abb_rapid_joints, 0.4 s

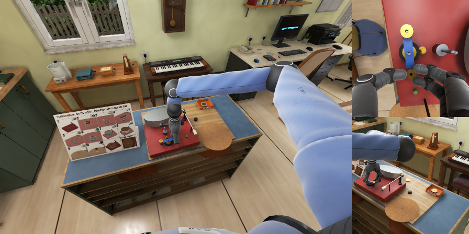R joints 82 29 -100 109 -79 -11 167, 660 -70 952, 0 -1 -100, 100 4 0, 13, tips 0 -20 159, 15 16 160, -15 15 160. Torso joints 870. Base. Head -7 46. Camera 139 -15 1687, 69 -8 -72, -12 -99 0
MoveAbsJ [82.2,28.9,-100.2,108.7,-79.4,-11.3,167.3], vmax, fine, tool0;
g_MoveTo 12.9;
Set_thumb [0.0,-19.8,158.7];
Set_index [15.2,16.0,159.7];
Set_middle [-15.2,15.2,160.3];
Set_torso [870.0];
Set_base [0.0,0.0,0.0];
Set_head [-6.8,45.8];

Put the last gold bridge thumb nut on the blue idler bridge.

MoveAbsJ [83.9,30.1,-102.5,109.8,-75.1,-10.7,161.9], vmax, fine, tool0;
g_MoveTo 11.1;
Set_thumb [0.0,-19.9,158.3];
Set_index [15.2,16.0,159.4];
Set_middle [-15.2,14.7,159.8];
Set_base [0.0,-0.1,0.0];
